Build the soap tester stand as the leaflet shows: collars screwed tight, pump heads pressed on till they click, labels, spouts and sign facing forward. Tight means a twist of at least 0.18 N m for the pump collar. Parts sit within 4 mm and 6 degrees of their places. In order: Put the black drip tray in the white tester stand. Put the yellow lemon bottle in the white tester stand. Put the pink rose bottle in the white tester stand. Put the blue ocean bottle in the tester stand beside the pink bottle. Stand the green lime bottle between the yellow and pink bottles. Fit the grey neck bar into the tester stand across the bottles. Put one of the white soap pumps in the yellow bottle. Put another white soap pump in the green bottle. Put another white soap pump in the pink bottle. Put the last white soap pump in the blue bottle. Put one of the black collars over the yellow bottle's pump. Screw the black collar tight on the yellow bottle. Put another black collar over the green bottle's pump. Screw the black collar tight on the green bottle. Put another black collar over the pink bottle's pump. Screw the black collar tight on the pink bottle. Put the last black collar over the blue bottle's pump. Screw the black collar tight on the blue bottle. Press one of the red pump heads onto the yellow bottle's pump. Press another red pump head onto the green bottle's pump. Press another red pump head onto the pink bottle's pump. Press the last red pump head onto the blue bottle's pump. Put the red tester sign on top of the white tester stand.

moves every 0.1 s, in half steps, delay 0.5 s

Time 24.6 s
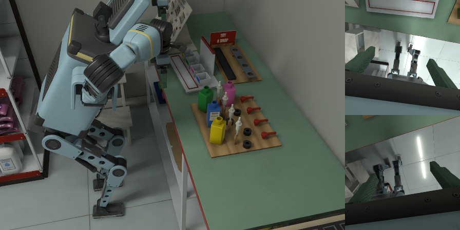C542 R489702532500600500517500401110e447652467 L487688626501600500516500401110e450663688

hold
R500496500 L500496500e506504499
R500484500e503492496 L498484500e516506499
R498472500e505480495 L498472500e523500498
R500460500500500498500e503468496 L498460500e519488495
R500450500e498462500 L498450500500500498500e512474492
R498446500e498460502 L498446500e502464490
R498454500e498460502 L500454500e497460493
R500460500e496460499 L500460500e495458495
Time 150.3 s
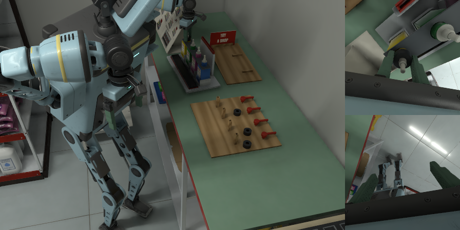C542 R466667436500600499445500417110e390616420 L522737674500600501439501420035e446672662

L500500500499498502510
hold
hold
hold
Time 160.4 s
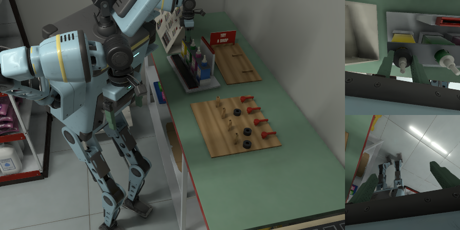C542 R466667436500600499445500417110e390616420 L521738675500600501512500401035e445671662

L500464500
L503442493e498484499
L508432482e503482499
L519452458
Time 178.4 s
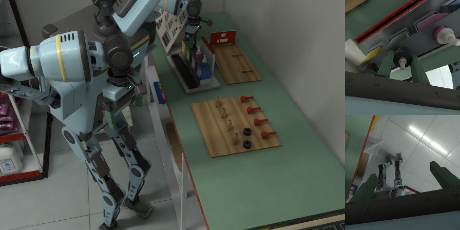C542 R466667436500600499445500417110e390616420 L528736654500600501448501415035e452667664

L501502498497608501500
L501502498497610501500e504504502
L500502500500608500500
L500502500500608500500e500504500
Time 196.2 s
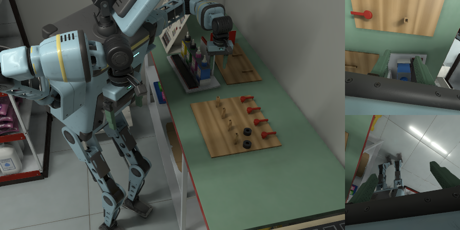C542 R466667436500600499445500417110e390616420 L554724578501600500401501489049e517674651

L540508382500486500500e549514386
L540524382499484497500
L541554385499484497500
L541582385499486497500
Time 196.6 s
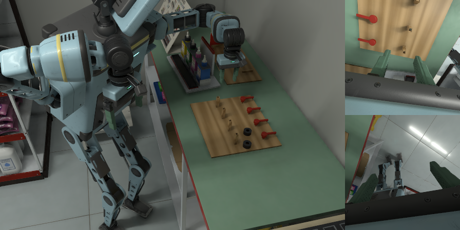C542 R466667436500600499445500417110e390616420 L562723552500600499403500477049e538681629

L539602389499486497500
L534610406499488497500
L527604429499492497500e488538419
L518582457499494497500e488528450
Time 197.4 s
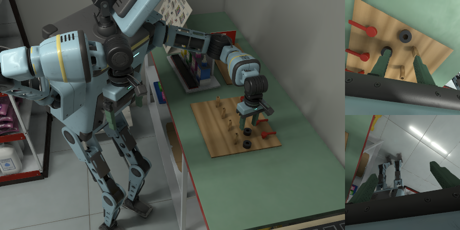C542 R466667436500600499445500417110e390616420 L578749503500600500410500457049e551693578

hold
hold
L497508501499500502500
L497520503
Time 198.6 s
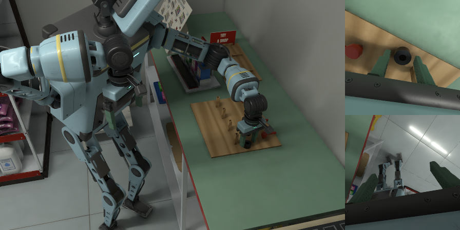C542 R466667436500600499445500417110e390616420 L580767499500600498411499455049e548701570

L500500500500500500460
L500500500500500500460
L500500500500500500460
L500500500500500500490
L500490500500500500490
L500472500500500500490
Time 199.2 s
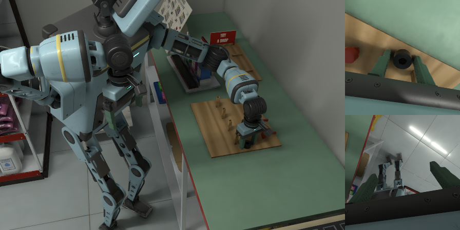C542 R466667436500600499445500417110e390616420 L580769499500600498411500455049e547703570

L498442504500496500500
L495414513499490502500e515460528
L488394534499474502500e516452550
L478388564499454502500e514456577
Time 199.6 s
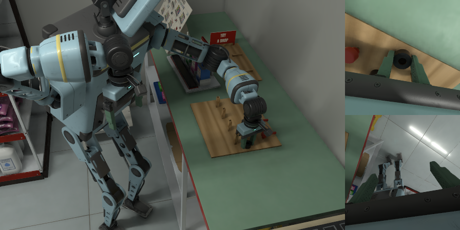C542 R466667436500600499445500417110e390616420 L580769499500600498411500455035e547703570

L467388590501434503500e509460599
L461390610501418503500e500462610
L459406620501410503500e488468614
L458430623501408503500e476472616
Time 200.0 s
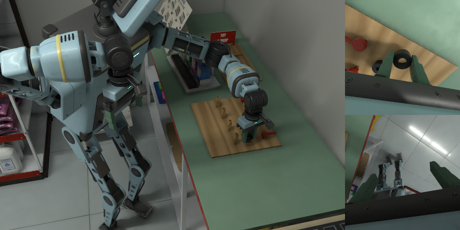C542 R466667436500600499445500417110e390616420 L579757500500600498412499452034e550697573

L455464624503408503500e465480617
L456486622503408503500e454484617
L458496623501408503500e441480616
L458500623501408503500
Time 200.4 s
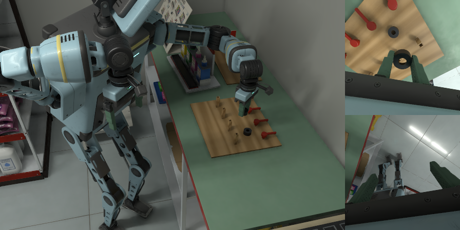C542 R466668436500600500445500417110e391616420 L573733519501600498444499417035e551688594

L456500622501408503500
L456500622502408501500
L458500623502408501500
L458500623502408501500
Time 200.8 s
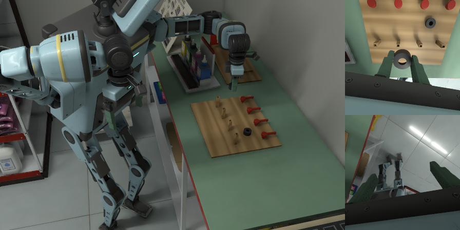C542 R466667436500600500445500417110e390616420 L564723546501600499510499400035e544683620

L456500622500410500500e371454570
L457500621500410500500e366458557
L459500621500410500500e367460540
L459500621502410501500e367464528
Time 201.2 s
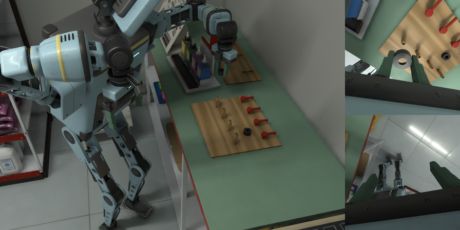C542 R466667436500600500445500417110e390616420 L555723573501600499571499430035e525677644

L459498615502414501500e379472515
L462498608502420501500e394476506
L470500587503436499500e420482500
L480502559503456499500e450490496
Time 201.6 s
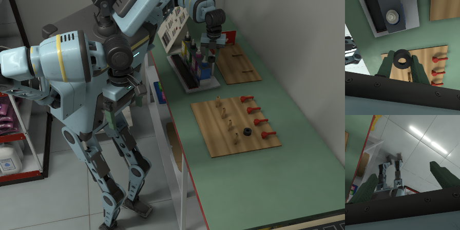C542 R466667436500600500445500417110e390616420 L546723600501600500600499492034e497666661

L490500530500476500500
L497500512
hold
hold
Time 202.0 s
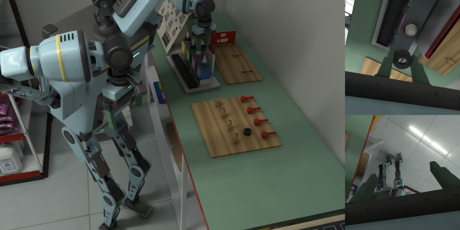C542 R466667436500600499445500417110e390616420 L537723625500600500584500555034e470660664

hold
L500506500
L499516502
L499528502
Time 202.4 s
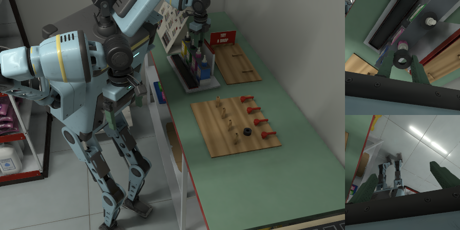C542 R466667436500600499445500417110e390616420 L534723634501600500570499572034e463658664

L500540500
L500546500
L500544500
L500532500e506510502
L498518499e501510503
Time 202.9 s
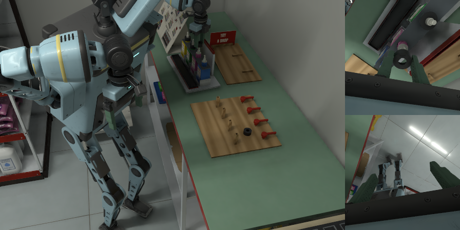C542 R466667436500600499445500417110e390616420 L534725634500600500570499572034e463658664

L500508500
hold
hold
hold
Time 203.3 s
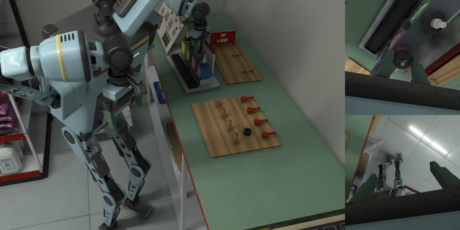C542 R466667436500600499445500417110e390616420 L534734634500600500570500571034e465659664

L500504500500546500500
L500504500500592500500e500502500
L500504500500608500500
L500504500499608502500e502504501
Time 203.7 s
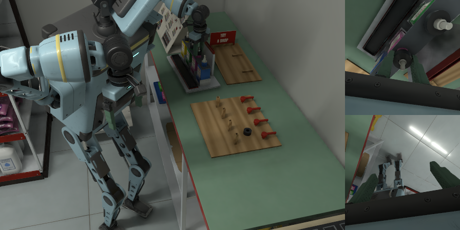C542 R466667436500600499445500417110e390616420 L534736634501600500570499571034e466660665

L500504500499610502500
L500504500499610502500e502504501
L500504500500610500500
L500504500499610502500e502504501
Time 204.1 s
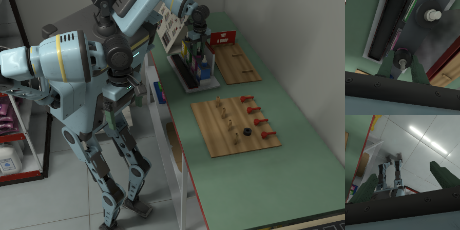C542 R466667436500600499445500417110e390616420 L534736634501600501590499544034e466660665

L500504500499610502500
L500504500499610502500e502504501
L498504499500610500500
L498504499502610501500e502504501
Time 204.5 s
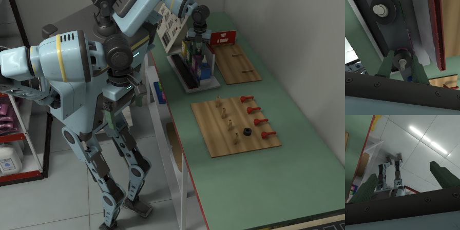C542 R466667436500600499445500417110e390616420 L534736634501600500594499465034e466661665

L498504499501610503500
L498504499499610502500e502502501
L498504499499610502500
L498504499499610502500e502504501
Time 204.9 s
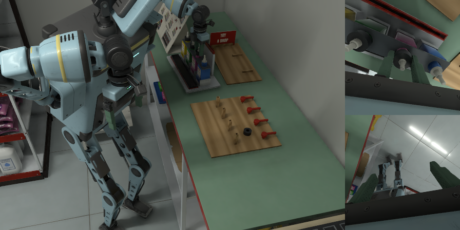C542 R466667436500600499445500417110e390616420 L534736634501600500537500407034e466661665

L498504499499610502500
L497504501499612502500e500504500
L497504501499612502500
L497504501499610502500e500502500
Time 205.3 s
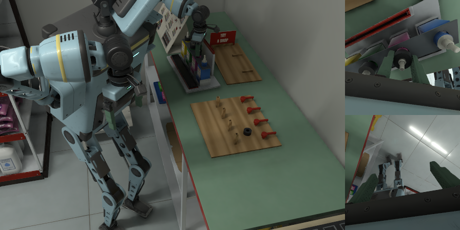C542 R466667436500600499445500417110e390616420 L534736634501600500457501410034e466662665

L497504501501610503500
L497504501501610503500e502504501
L497504501499610502500
L497504501499610502500e500502500
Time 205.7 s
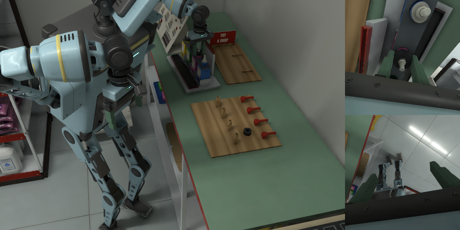C542 R466667436500600499445500417110e390616420 L534736633501600500404501471034e466662665

L499504502501610503500
L499504502501610503500e502502501
L499504502500610500500
L499504502500602500500e497502501
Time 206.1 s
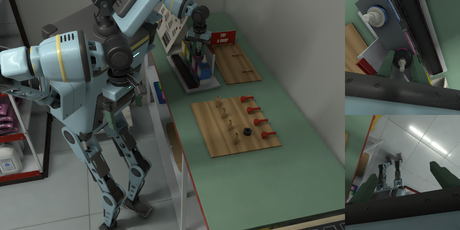C542 R466667436500600499445500417110e390616420 L534736633501600500414501551034e465662665

L499504502500564500500
L499504502499524502500
hold
hold
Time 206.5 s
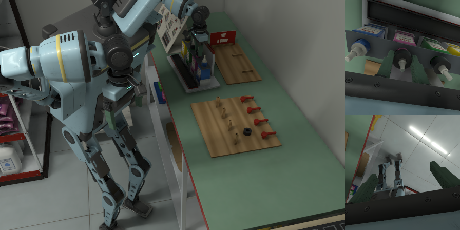C542 R466667436500600499445500417110e390616420 L534737634500600500479500598034e466662665

L500504500502500501510
hold
hold
hold
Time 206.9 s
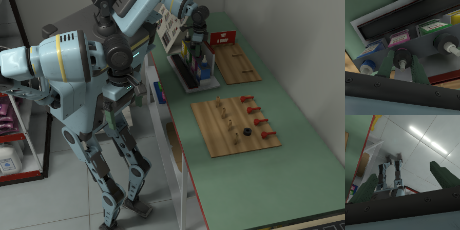C542 R466667436500600499445500417110e390616420 L534737634501600500527500596034e465663665

L500498500500492500500
L500496500500454500500
L500496500500414500500e497502501
L500498500501396498500
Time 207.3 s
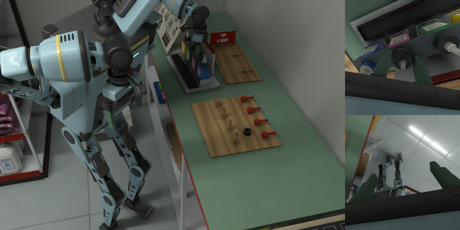C542 R466667436500600499445500417110e390616420 L534737634500600501528499596044e466662665

L500500500501392498500e498500499
L500500500500390500500
L500500500500392500500e500500500
L500498500500392500500
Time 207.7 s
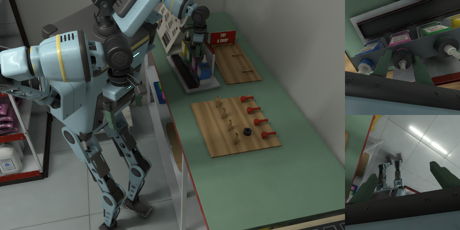C542 R466667436500600499445500417110e390616420 L534737634500600501513499599044e466662665

L500500500500390500500e500500500
L500500500502392501500
L500500500502392501500e502500501
L500500500500392500500
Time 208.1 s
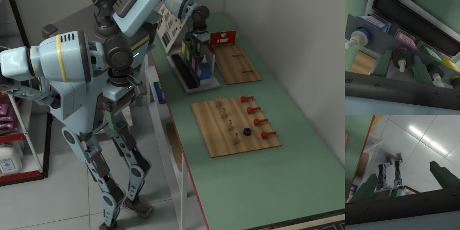C542 R466667436500600499445500417110e390616420 L534737634500600500437500578044e466662665

L500500500501392498500e500500500
L500500500500392500500
L500500500500390500500e500500500
L500500500502390501500
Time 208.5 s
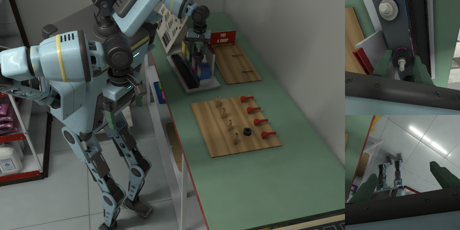C542 R466667436500600499445500417110e390616420 L534737634500600500400500506044e466661665

L500500500500392500500e500500500
L500500500500392500500
L500500500500392500500e500500500
L501500498502392501500
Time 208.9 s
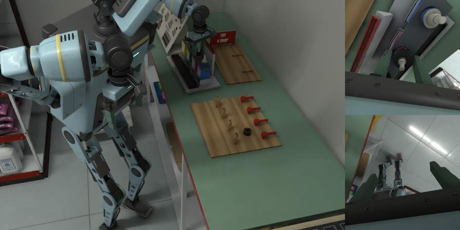C542 R466667436500600499445500417110e390616420 L534736634500600500427500431044e466661665

L500500500502392501500e500500500
L500500500501390498500
L500500500501390498500e498500499
L500500500500392500500
